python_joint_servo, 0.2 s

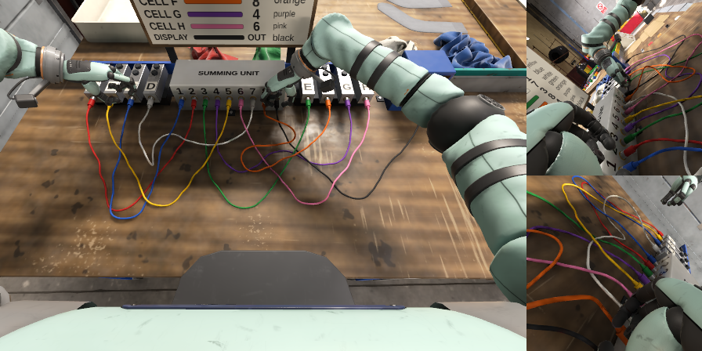R joints 70 32 -55 66 118 -79 -30, 555 -36 71, 0 0 -100, 0 100 0, 9, tips 15 24 91, 15 55 92, 5 36 62. L joints 45 76 -39 83 154 -74 -52, 508 319 143, 9 -29 -95, -28 91 -30, 14, tips 14 -21 90, 14 -58 92, 5 -36 62. Torso joints 270. Base. Head 0 57. Camera 112 2 527, 45 0 -89, 0 -100 0
right.servo_j([1.221, 0.550, -0.956, 1.160, 2.064, -1.377, -0.516])
right.gripper.move(0.009)
right.move_thumb(0.015, 0.024, 0.091)
right.move_index(0.015, 0.055, 0.092)
right.move_middle(0.005, 0.036, 0.062)
left.servo_j([0.794, 1.320, -0.687, 1.452, 2.686, -1.289, -0.899])
left.gripper.move(0.014)
left.move_thumb(0.014, -0.021, 0.090)
left.move_index(0.014, -0.058, 0.092)
left.move_middle(0.005, -0.036, 0.062)
torso.move(0.270)
base.move(0.000, 0.000, 0.000)
head.move(0.002, 1.000)

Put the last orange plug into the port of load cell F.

right.servo_j([1.226, 0.578, -0.955, 1.215, 2.073, -1.387, -0.473])
right.gripper.move(0.013)
right.move_thumb(0.014, 0.021, 0.091)
right.move_index(0.014, 0.057, 0.092)
left.servo_j([0.795, 1.319, -0.687, 1.450, 2.685, -1.289, -0.899])
